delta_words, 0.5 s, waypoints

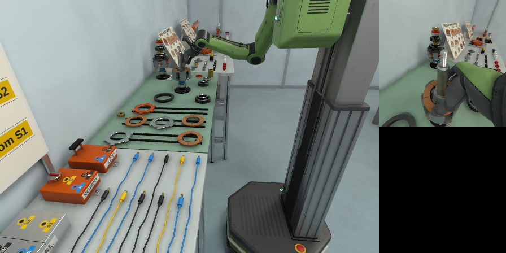R -63 361 1272, -50 87 -4, -8 0 100, 51, tips 14 2 125, 15 92 126, 6 44 67, -10 42 59. Base. Camera 1303, -2 51 86, 100 4 0

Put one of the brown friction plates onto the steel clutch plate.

R up 1 open 12t501491499i500506499m500500508r500498506 B500500500
